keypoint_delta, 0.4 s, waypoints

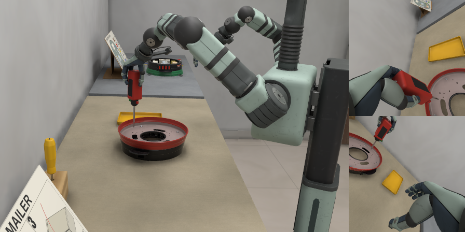R 152 333 1640, -1 100 0, -99 -1 16, 70, tips 12 -2 104, 17 81 106, 3 81 105, -11 81 102. L -130 357 1381, 0 100 0, 77 0 -63, 37, tips 12 -13 104, 19 -61 105, 3 -64 106, -10 -58 103. Base. Camera 611, 2 33 94, 100 -5 0

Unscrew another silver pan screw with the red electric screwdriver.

R499501501501500499501500499t500500500i500501500m500500500r500500500 L524500574489500509512500490t502471492i499517495m500510498r501504499 B500500500
